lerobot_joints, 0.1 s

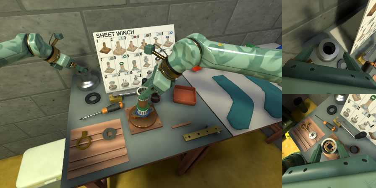R joints 102 25 -93 95 -98 62 -32, 528 32 953, 8 57 -82, 99 -14 0, 47. L joints 97 50 -95 60 -88 54 -39, 709 380 911, 54 -28 -79, -47 -88 0, 98. Torso joints 259. Base. Head 6 46. Camera 180 8 1295, 69 7 -72, 10 -100 0
{"right_j1.pos": 101.7, "right_j2.pos": 25.0, "right_j3.pos": -93.3, "right_j4.pos": 94.9, "right_j5.pos": -97.8, "right_j6.pos": 61.6, "right_j7.pos": -31.6, "right_grip.pos": 43, "left_j1.pos": 96.9, "left_j2.pos": 49.9, "left_j3.pos": -95.3, "left_j4.pos": 60.3, "left_j5.pos": -87.6, "left_j6.pos": 53.9, "left_j7.pos": -39.0, "left_grip.pos": 89, "t1.pos": 259.2, "forward.pos": 0.0, "left.pos": 0.0, "turn_left.pos": 0.0, "pan.pos": 5.7, "tilt.pos": 45.7}

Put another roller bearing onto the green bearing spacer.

{"right_j1.pos": 100.5, "right_j2.pos": 24.9, "right_j3.pos": -93.9, "right_j4.pos": 94.8, "right_j5.pos": -98.4, "right_j6.pos": 60.5, "right_j7.pos": -31.4, "right_grip.pos": 37, "left_j1.pos": 96.9, "left_j2.pos": 49.9, "left_j3.pos": -95.3, "left_j4.pos": 60.2, "left_j5.pos": -87.6, "left_j6.pos": 53.8, "left_j7.pos": -39.1, "left_grip.pos": 89, "t1.pos": 259.3, "forward.pos": 0.0, "left.pos": 0.0, "turn_left.pos": 0.0, "pan.pos": 5.8, "tilt.pos": 45.7}
